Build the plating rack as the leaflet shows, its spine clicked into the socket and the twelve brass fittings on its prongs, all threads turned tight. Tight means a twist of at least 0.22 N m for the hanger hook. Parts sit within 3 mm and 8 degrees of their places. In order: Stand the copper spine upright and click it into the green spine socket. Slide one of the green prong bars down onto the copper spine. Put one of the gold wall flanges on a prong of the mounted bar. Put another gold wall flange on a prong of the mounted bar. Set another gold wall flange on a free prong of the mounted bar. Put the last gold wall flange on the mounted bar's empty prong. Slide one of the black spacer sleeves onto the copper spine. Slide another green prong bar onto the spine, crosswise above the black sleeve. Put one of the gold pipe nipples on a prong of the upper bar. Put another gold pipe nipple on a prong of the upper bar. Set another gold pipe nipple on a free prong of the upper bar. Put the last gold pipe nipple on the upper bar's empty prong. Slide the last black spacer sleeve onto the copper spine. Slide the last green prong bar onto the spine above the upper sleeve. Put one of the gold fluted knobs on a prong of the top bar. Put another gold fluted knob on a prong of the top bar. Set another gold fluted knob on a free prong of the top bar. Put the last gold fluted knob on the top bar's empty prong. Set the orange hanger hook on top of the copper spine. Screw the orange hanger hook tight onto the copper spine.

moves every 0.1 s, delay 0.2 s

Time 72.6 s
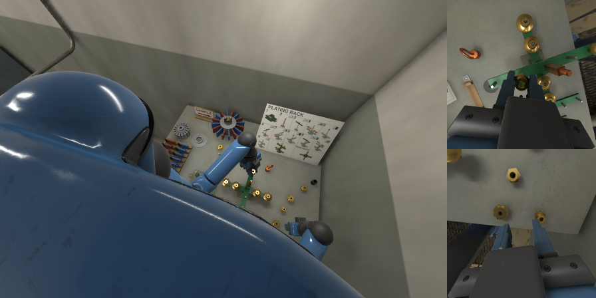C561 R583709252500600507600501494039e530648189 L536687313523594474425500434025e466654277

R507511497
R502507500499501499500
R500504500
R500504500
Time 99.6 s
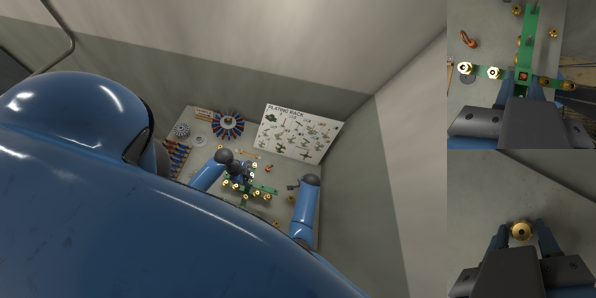C561 R618727305533594510531500405051e561651231 L530683300552583482467500406026e444651255

L500500500
hold
R500500500500500500474 L500500500500500500524
hold
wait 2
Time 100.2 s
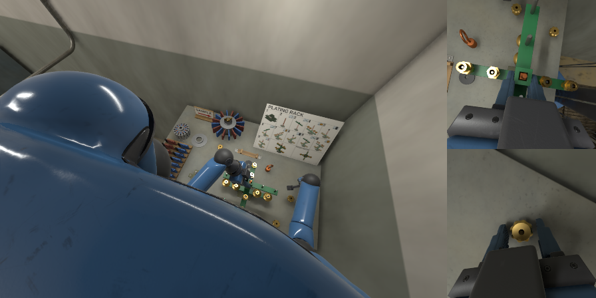C561 R618727305533594510531500405051e561651231 L530684300552583482467500406026e444651255

L500500500
hold
R499499500 L500499500
R497494499 L500493500
R494487498500499500500 L500485500
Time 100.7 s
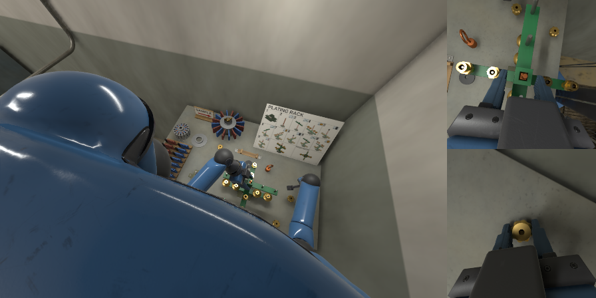C561 R618727305533594510531500405036e561651231 L530684300552583482467500406050e444651255

R487477497500494500500 L498473503500498501500
R480468495500489500500 L494465506500495501500
R474464494500485500500 L489467513500493501500
R471465493500483500500 L484476519500492501500
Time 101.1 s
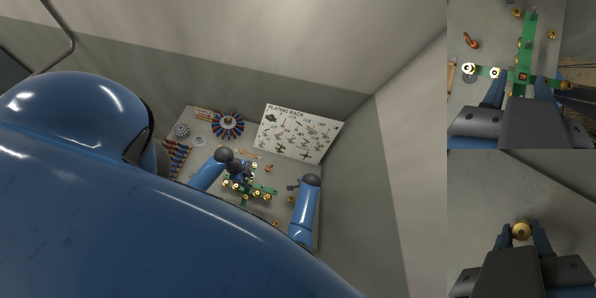C561 R615722304533594512534500406036e559652227 L530677301552584483468500405050e445651256

R469466493500482501500 L480491524500491501500
R469466494500482501500 L478506528500490502500
R467465494500482500500 L475518533501488502500
R465464493500483500500 L472526535501487502500
